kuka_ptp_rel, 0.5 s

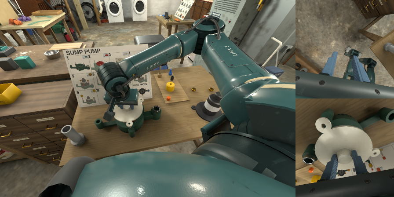R joints 99 32 -103 122 -103 88 -56, 400 -117 118, 26 -16 -95, 55 84 1, 35. L joints 126 83 -102 115 -75 110 -129, 339 391 265, 0 0 -100, 29 -96 0, 36. Torso joints 358. Base. Head -31 47. Camera 98 -41 486, 59 -35 -73, -51 -86 0

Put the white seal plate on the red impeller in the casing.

R: PTP_REL {A1 -2.25, A2 -0.10, A3 -1.67, A4 -0.25, A5 -2.93, A6 -1.55, A7 0.41}
R: GRIP(0.3)
